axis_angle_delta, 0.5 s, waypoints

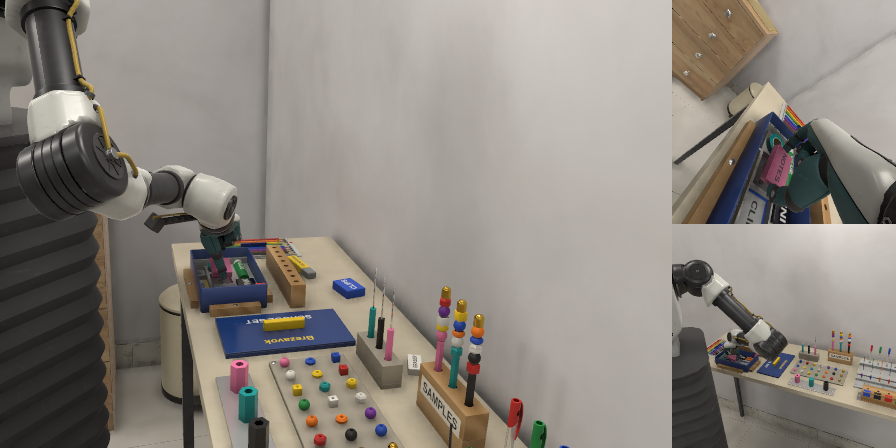R 286 -282 45, 31 -4 -95, 71 67 20, 30, tips 15 16 124, 15 78 126, 7 45 63, -11 43 56, -22 42 51. Base. Camera -666 -972 494, 87 41 -29, 44 -90 5

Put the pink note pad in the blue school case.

position: -0.1 -0.3 -1.4; rotation: 0.05 0.98 0.17 0.1; gripper: 1.6; thumb: 0.1 0.6 0.0; index: 0.0 -0.6 0.0; middle: 0.0 0.0 0.0; ring: 0.0 0.0 0.0; little: 0.1 0.0 0.1
base: 0.0 0.0 0.0
